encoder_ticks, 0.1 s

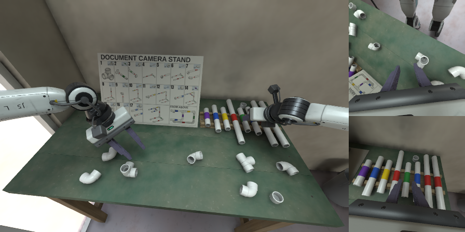R joints 85 77 -105 109 -137 50 69, 542 -445 77, 62 -17 -77, -26 -97 0, 36. L joints 97 36 -109 99 -72 60 -99, 449 80 93, -6 -32 -94, -42 87 -27, 48. Torso joints 384. Base. Head -10 44. Camera 151 -14 537, 71 -12 -69, -17 -98 0
3014,2930,848,3291,486,2613,2830,36,3154,2459,809,3177,1223,2735,917,48,384,0,0,2048,1934,2548

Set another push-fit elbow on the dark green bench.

3014,2929,848,3291,486,2614,2830,36,3146,2512,817,3165,1261,2745,938,48,384,0,0,2048,1935,2548
